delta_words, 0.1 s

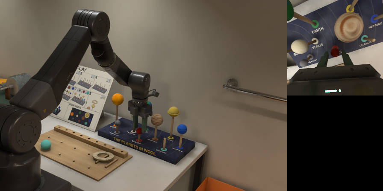R 30 638 1359, 6 100 6, 68 0 -74, 44. Base. Camera 731, 2 34 94, 100 -7 0

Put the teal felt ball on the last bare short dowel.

R left 17 up 27 near 3 tipaway 0 open 14 B500500500
